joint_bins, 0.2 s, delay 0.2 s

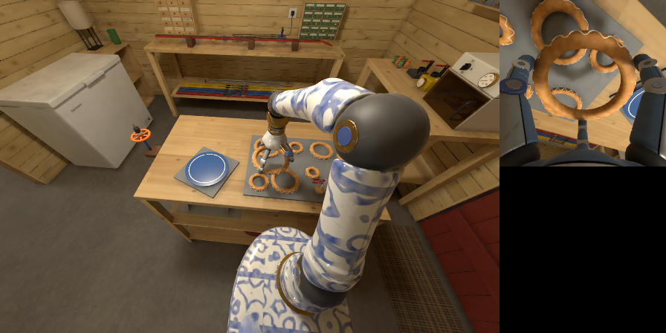R joints -2 17 16 105 -6 59 -70, 470 110 995, 0 0 -100, 0 100 0, 142, tips 0 -82 146, 74 42 144, -75 43 144. Torso joints 512. Base. Head 6 53. Camera 14 158 1528, 60 6 -80, 10 -100 0

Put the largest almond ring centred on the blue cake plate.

108 142 131 111 122 132 152 249 128 128 128 128 128 128 128 128 128 128 128 128 128 128 128
